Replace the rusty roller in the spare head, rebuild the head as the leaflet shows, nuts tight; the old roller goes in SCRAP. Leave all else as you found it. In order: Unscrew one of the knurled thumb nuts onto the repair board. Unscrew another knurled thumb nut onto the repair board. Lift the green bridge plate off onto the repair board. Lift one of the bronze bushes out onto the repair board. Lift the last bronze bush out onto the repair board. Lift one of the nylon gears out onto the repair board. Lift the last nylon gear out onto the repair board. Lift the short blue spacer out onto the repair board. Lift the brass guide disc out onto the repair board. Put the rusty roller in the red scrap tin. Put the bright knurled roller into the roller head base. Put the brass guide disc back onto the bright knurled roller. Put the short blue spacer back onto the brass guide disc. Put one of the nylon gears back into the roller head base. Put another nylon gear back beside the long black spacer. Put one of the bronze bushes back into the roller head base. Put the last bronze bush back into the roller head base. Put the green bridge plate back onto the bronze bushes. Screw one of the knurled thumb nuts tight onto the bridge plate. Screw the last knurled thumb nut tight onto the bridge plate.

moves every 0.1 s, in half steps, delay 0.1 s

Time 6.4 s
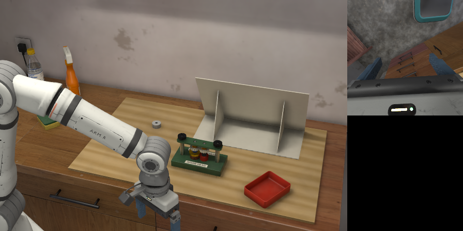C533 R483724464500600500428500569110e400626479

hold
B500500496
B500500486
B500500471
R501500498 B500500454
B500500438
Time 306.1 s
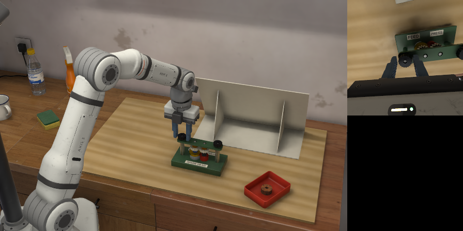C533 R501741584500600500591500459037e446638522

R500500500500410500500
R498500499500396500500
R498500499500390500500
R500498500500390500500
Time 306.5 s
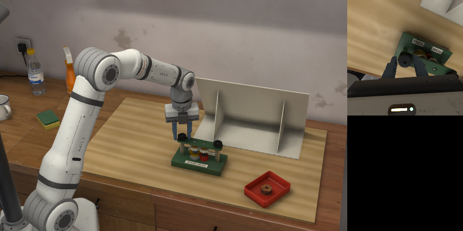C533 R501741584500600500598500521037e447639522

R500498500502390501500
R500500500502390501500
R500500500500388500500
R500500500500388500500
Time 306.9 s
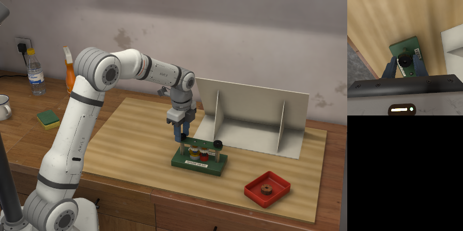C533 R501741584500600500550500587037e447638522

R500500500500390500500
R501500498500390500500
R500500500501390498500
R500500500501392498500
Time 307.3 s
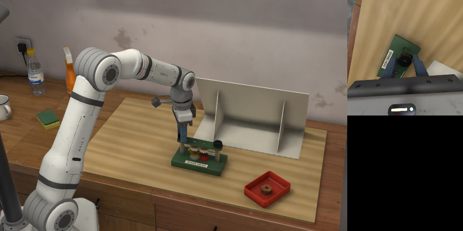C533 R501741584500600500468500595037e447639522

R498498499500402500500
R500498500500420500500
R500500500500454500500
R500500500500484500500
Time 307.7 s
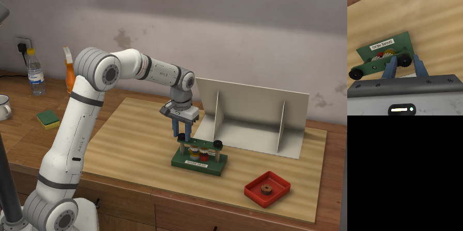C533 R501741584500600500413500550037e446639522

hold
R500500500500500500483
hold
hold
hold
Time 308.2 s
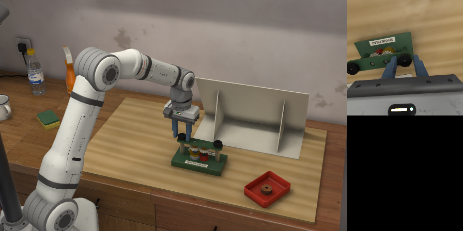C533 R501741584500600500410500543036e447639522

hold
hold
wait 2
R500500500500530500500
R500500500500560500500
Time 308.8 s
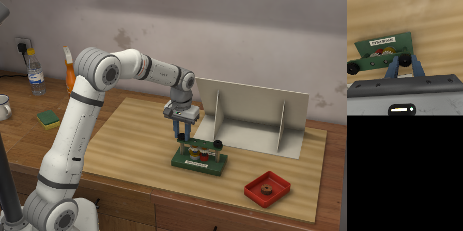C533 R501741584500600500410500544028e447639522

R500500500500570500500
R500500500500570500500
R498500499500570500500
R498500499500570500500
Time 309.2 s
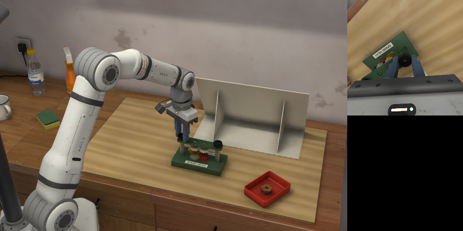C533 R501741584500600500441500581028e447639522

R498500499500570500500
R498500499499570502500
R498500499499570502500
R498498501500570500500
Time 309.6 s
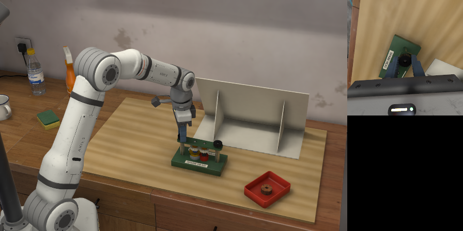C533 R501741584500600500490500600028e447639522

R498498501500570500500
R498498501500570500500
R499498502500572500500
R502500501500570500500
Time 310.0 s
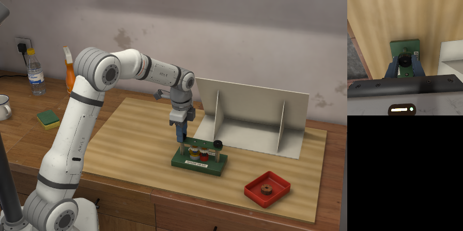C533 R501741584500600500541500591028e446639522

R502500501500552500490
R500500500500536500500
R500500500500490500500
hold
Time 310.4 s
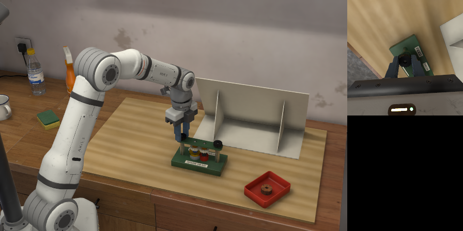C533 R501741584500600500571500570028e447639522

hold
hold
hold
R500500500500496500511
hold
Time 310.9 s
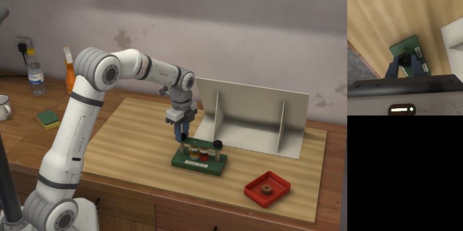C533 R501741584500600500566500575027e447639522

hold
hold
hold
R500500500500500500500
hold
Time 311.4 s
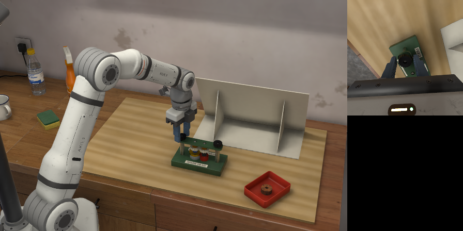C533 R501741584500600500565500576038e447639522

hold
R500488500500500500522
R498472499
R497450497
R494434492
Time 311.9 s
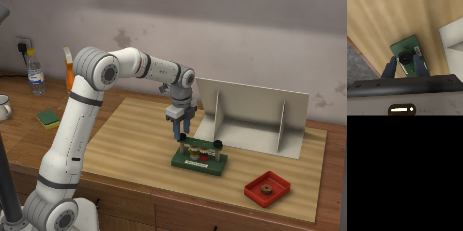C533 R501737584500600500565500576044e446638521

R482430478
R467436463
R458450452
R456466451
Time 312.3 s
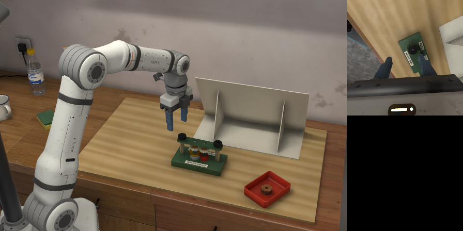C533 R496723578500600500565500576060e439632514

R468480461
R480488477
R491494489
R497498497
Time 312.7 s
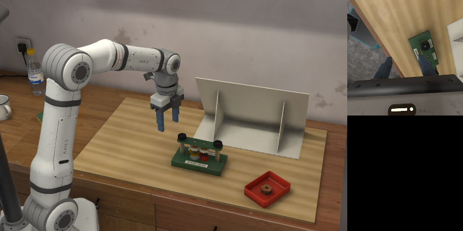C533 R489719571500600500565500576060e432628505

hold
hold
hold
hold
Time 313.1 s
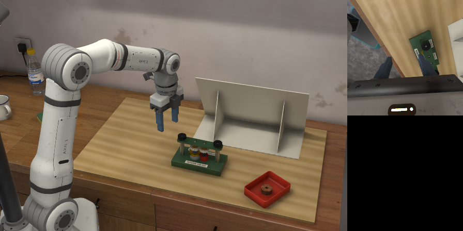C533 R489718571500600500565500576060e432628505

hold
hold
hold
hold
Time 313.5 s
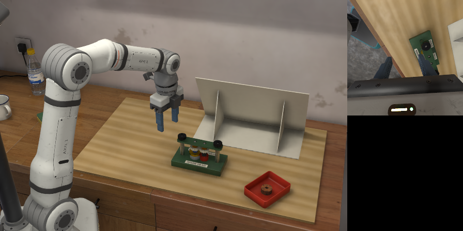C533 R489718571500600500565500576060e432628505

done
